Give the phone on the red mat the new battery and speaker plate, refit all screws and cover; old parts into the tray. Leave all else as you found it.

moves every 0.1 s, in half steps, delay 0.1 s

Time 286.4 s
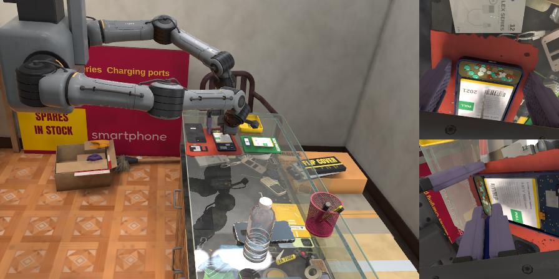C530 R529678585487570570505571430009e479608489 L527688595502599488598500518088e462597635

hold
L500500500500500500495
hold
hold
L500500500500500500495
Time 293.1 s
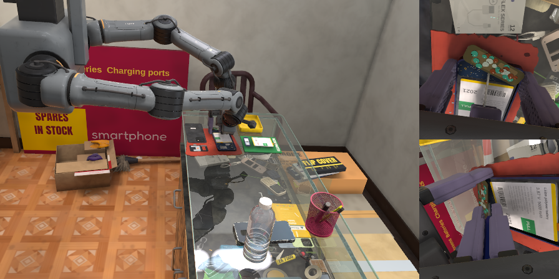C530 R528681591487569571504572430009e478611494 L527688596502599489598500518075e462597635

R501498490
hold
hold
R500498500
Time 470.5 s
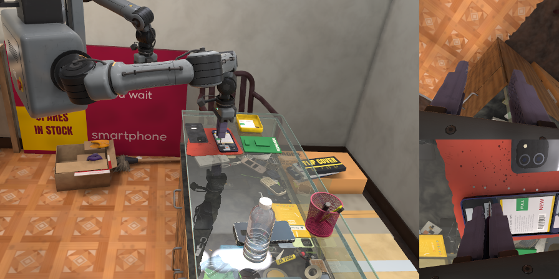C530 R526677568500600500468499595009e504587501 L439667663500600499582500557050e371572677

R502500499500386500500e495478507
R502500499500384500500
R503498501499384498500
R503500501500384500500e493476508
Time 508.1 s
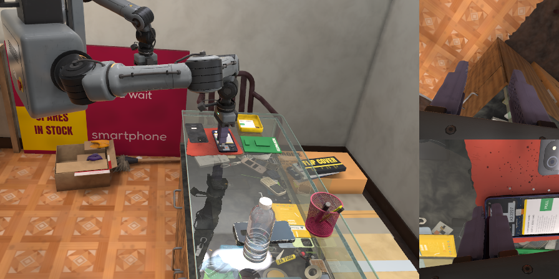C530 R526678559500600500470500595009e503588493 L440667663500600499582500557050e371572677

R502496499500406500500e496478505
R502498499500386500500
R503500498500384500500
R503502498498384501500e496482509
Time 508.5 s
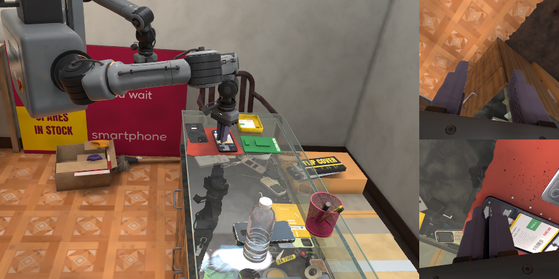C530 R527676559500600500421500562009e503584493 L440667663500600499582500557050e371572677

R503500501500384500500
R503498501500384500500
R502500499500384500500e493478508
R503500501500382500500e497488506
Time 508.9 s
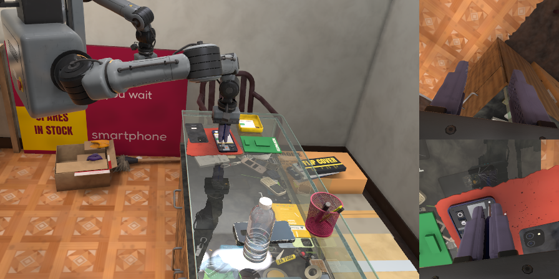C530 R527677559500600500403500478009e502581494 L440667663500600499582500557050e371572677

R502498503500382500500
R501500502500382500500e501502502
R501500502500384500500
R501502502500384500500e502504499
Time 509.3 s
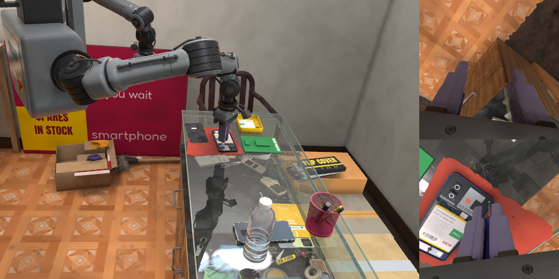C530 R528676559500600500458500409009e501579496 L440667663500600499582500557050e371572677

R500498504502384499500
R499500503500382500500e501504502
R499500503500382500500
R498500501500384500500e500500500
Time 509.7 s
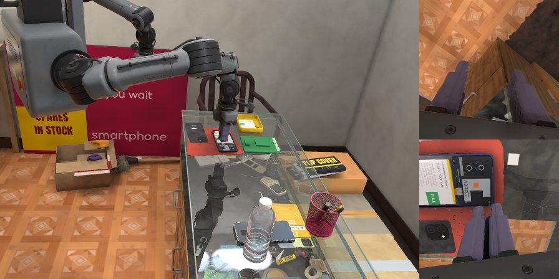C530 R528676560500600500544500410009e501579496 L440667663500600499582500557050e371572677

R498498501500384500500
R497502499500384500500e500502500
R497500502500382500500e501504497
R496502500500382500500
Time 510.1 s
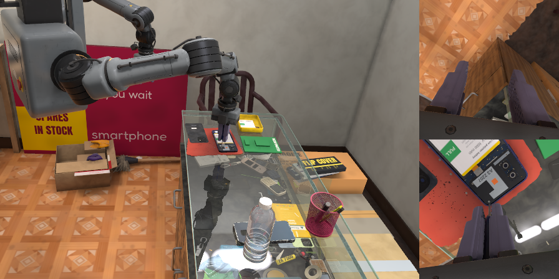C530 R527676560500600500598500478009e501579496 L440667663500600499582500557050e371572677

R497502499500382500500e501502502
R497502499500382500500
R499502498500392500500
R499502498500434500500
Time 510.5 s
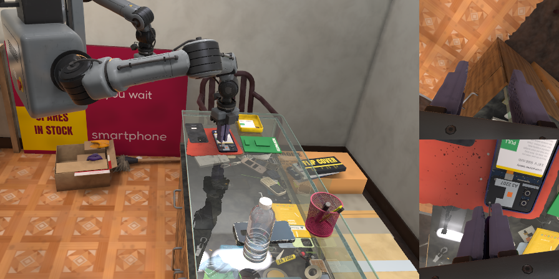C530 R526677560500600500577500564009e501579496 L440667663500600499582500557050e371572677

R500504500498478501500
R500504500500496500500
R500506500500504500500
R500504500500522500500
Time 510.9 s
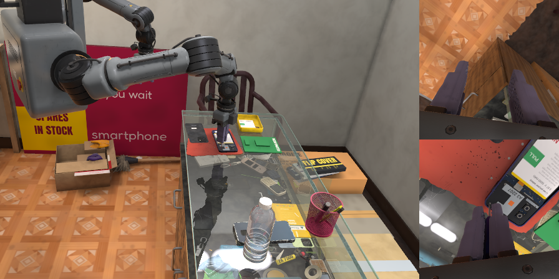C530 R526678560500600500555500583009e501578497 L440667663500600499582500557050e371572677

R500504500500544500500
R501504502500568500500
R503504501500586500500
R503504501500602500500
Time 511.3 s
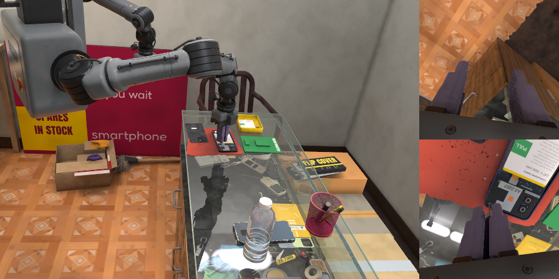C530 R527678560500600500578500562009e502580496 L440667663500600499582500557050e371572677

R502504499500614500500e505520493
R502504499500618500500e502510496
R502504499500618500500
R501504497500618500500
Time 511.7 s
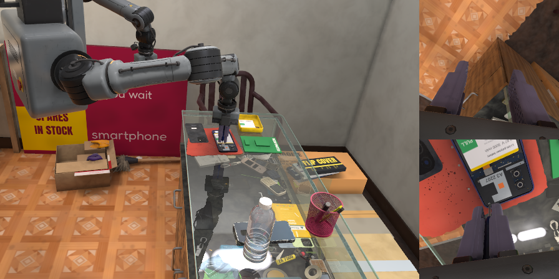C530 R527678560500600500599500485009e503583495 L440667663500600499582500557050e371572677

R501504497500620500500
R501504497500620500500e501504497
R501504497500620500500e499496503
R500504496500618500500
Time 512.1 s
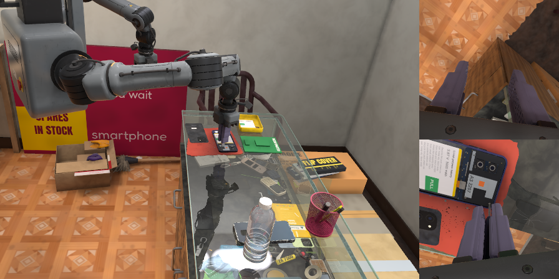C530 R528678560500600500550500413009e503586494 L440667663500600499582500557050e371572677

R498504497500618500500e500500496
R498504497500620500500
R498504497498620501500e500500500
R498504497498618501500e500498500
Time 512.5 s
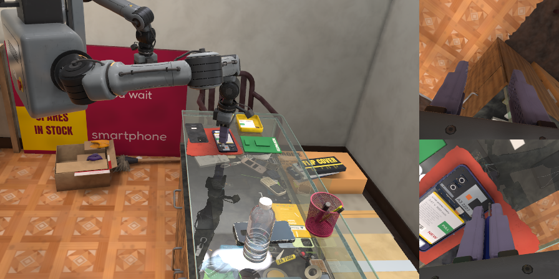C530 R528678559500600500462500407009e503586493 L440667663500600499582500557050e371572677

R496504498500618500500e500500500
R496504498500618500500e499498498
R496504498500618500500
R496504500500618500500e500500500
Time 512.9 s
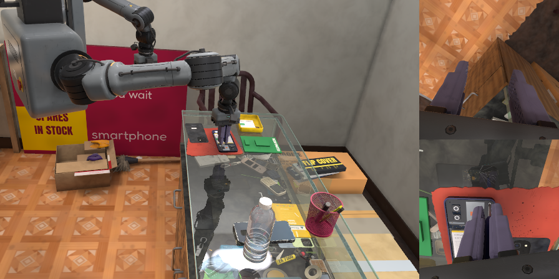C530 R527678559500600500408500461009e503586493 L440667663500600499582500557050e371572677

R496504500500618500500e499496503
R497504502500618500500
R497504502501616502500e500500500
R498504501501608502500
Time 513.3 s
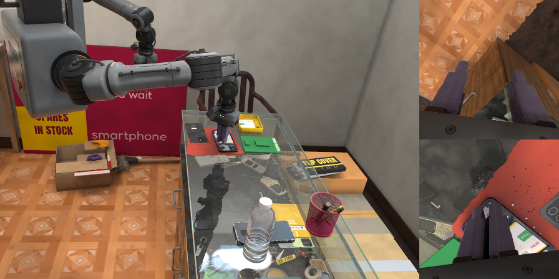C530 R527678559500600500412500548009e503587493 L440667663500600499582500557050e371572677

R498504501500590500500
R498504501500554500500
hold
hold
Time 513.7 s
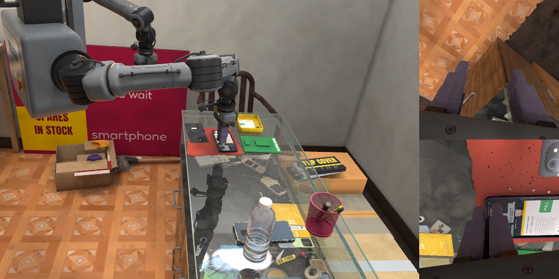C530 R526678559500600500469500595009e503588493 L440667663500600499582500557050e371572677

hold
hold
hold
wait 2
R499498498
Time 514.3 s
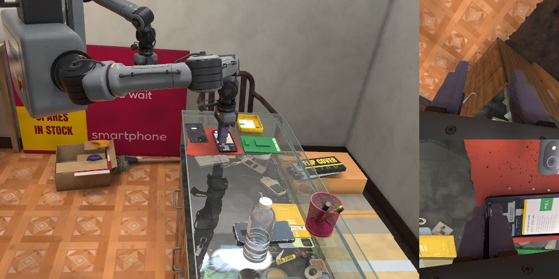C530 R526678559500600500470500595009e503588493 L440667663500600499582500557050e371572677

R499492498500492500500e497488499
R500492500500450500500e497482502
R502496499500406500500e497482502
R502500496500388500500
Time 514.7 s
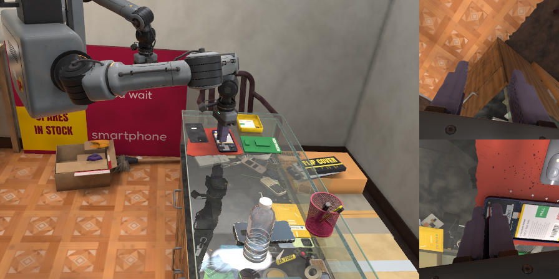C530 R526677559500600500446500584009e503586493 L440667663500600499582500557050e371572677

R502498499500384500500
R502500499500382500500e495478507
R503500501500382500500
R503500501500384500500
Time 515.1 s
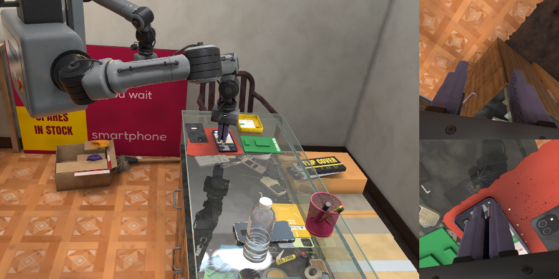C530 R527677558500600500401500510009e502582494 L440667663500600499582500557050e371572677

R503500501500384500500
R503500501500384500500
R503498501500384500500e500500500
R501500502500384500500
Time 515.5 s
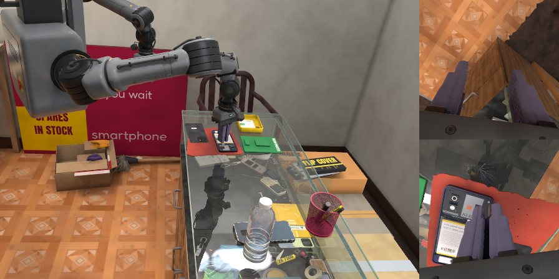C530 R527676559499600500430499429009e501578496 L440667663500600499582500557050e371572677

R501502502500382500500e501504502
R502500503502382499500
R501500502500384500500e500500500
R499498503500384500500e501504502
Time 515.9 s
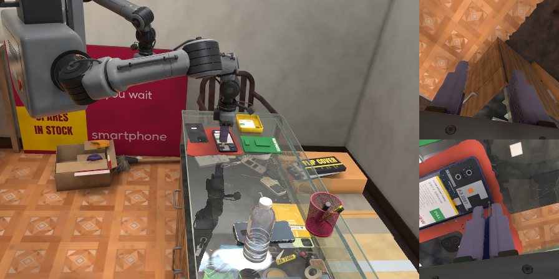C530 R528677559500600500512500401009e501579496 L440667663500600499582500557050e371572677

R498500504500382500500
R498500501500382500500e500500500
R498500501500384500500
R498500501500384500500e502504499
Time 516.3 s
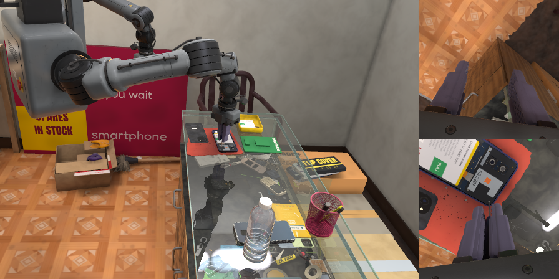C530 R527677560500600500585500447009e501579496 L440667663500600499582500557050e371572677

R497500502500382500500
R497502499500382500500e501504497
R497500499500382500500
R496502498500384500500e501502497
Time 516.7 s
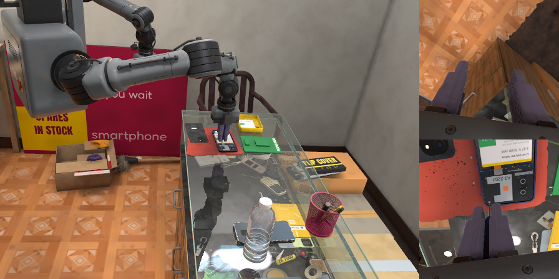C530 R527677560500600500594500534009e501579496 L440667663500600499582500557050e371572677

R497502499500392500500
R499506498498434501500
R500504500500476500500
R500504500
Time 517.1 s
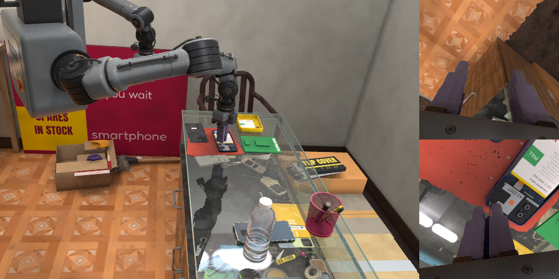C530 R526677560500600500555500583009e501578496 L440667663500600499582500557050e371572677

R500506500500504500500
R500504500500522500500
R500504500500546500500
R503504501500568500500
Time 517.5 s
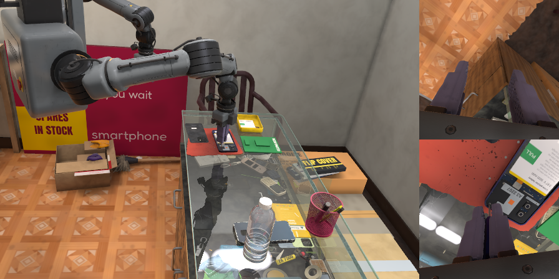C530 R526678560500600500564500577009e501579496 L440667663500600499582500557050e371572677

R503504501500586500500
R502504499500602500500
R502504499500614500500e504518495
R502504499500618500500
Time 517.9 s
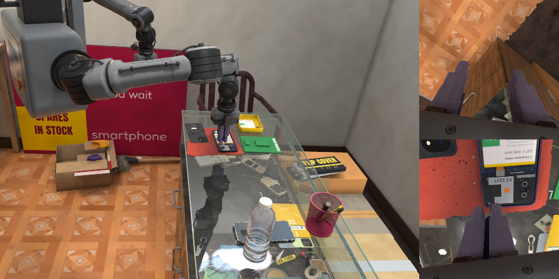C530 R527678560500600500598500518009e502583495 L440667663500600499582500557050e371572677

R502504499500618500500
R502504499500620500500e503516494
R501504497500620500500e500500500
R501504497500618500500
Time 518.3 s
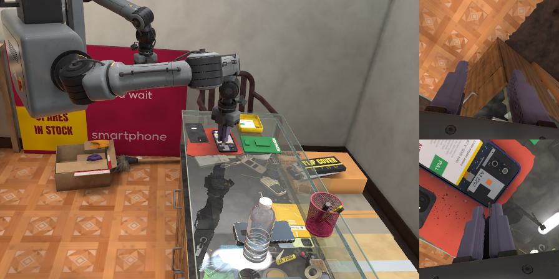C530 R527678560500600500582500443009e503586494 L440667663500600499582500557050e371572677

R501504497500618500500e500500500
R500504496500620500500e498492501
R500504496500620500500
R498504497500618500500e500500500
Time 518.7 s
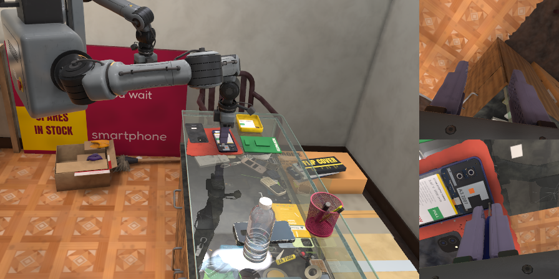C530 R528678559500600501495501400009e503586494 L440667663500600499582500557050e371572677

R498504497498618501500
R498504497498620501500e500500500
R496504498500620500500e499498498
R496504498500618500500
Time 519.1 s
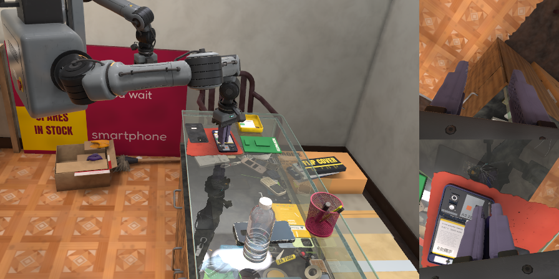C530 R528678559500600500426500433009e503586493 L440667663500600499582500557050e371572677

R496504498500618500500e500500500
R497504499498618501500
R496504500498618501500e500500504
R496504500500618500500e500498500
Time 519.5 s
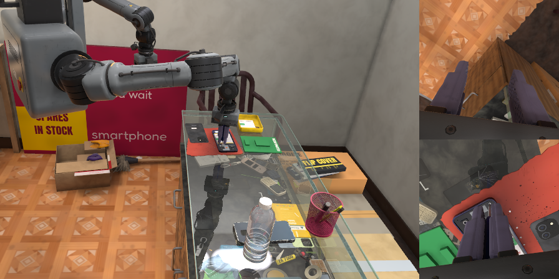C530 R527678559500600500404500527009e503586493 L440667663500600499582500557050e371572677

R496504500500616500500
R497504502500608500500e502512496
R498504501500592500500e501506502
R498504501500554500500
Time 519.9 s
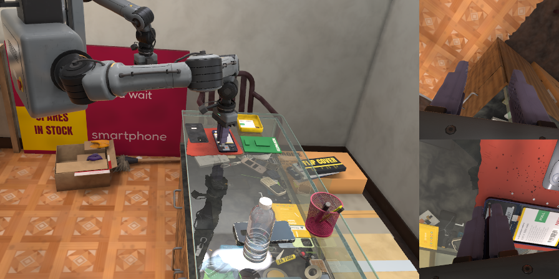C530 R526678559500600500456500590009e503587493 L440667663500600499582500557050e371572677

hold
hold
hold
hold
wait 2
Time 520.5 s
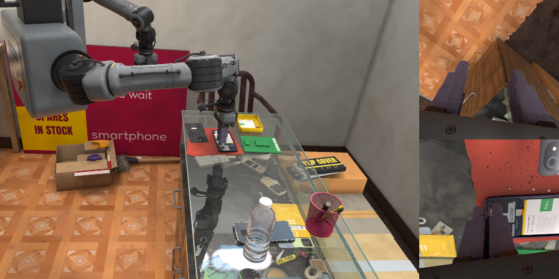C530 R526678559500600500470500595009e503588493 L440667663500600499582500557050e371572677

hold
hold
R500492500
R498480501500492500500
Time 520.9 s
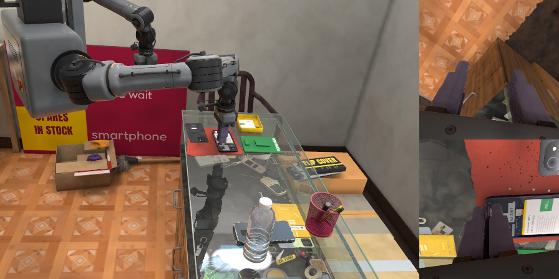C530 R526678559500600500470500595009e503588493 L440667663500600499582500557050e371572677

R499482503500458500500e496480505
R500492504500422500500e495476507
R499498507500404500500
R498500505500396500500
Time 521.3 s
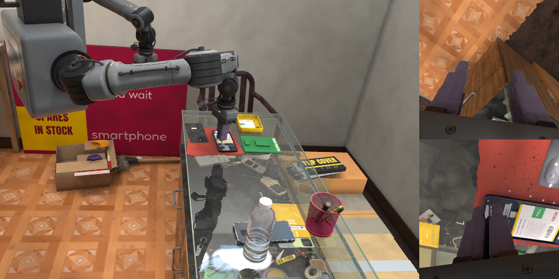C530 R526675560500600500442500581009e503584493 L440667663500600499582500557050e371572677

R498500505500392500500
R498498505500390500500e494478515
R499500507500390500500
R499500507500390500500
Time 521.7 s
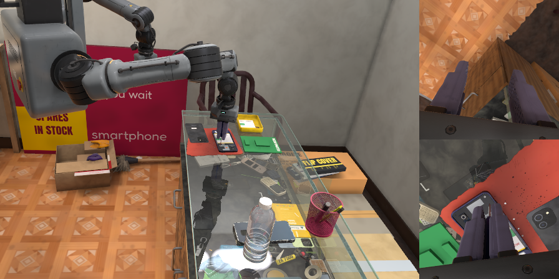C530 R526675561500600500401500513009e502581496 L440667663500600499582500557050e371572677

R498500505500392500500
R499498507500392500500
R499500507500390500500e499494510
R499500507500390500500e502506503
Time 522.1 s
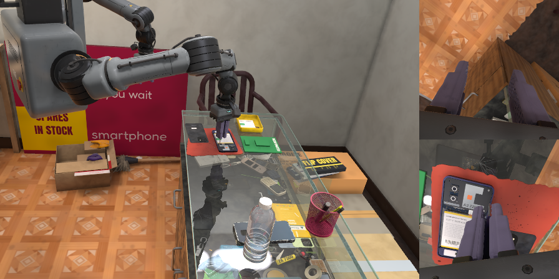C530 R526675562500600500424500435009e501577498 L440667663500600499582500557050e371572677

R498500505500392500500
R498500505500390500500e500502504
R499500507502390499500
R499502507500390500500e500500504
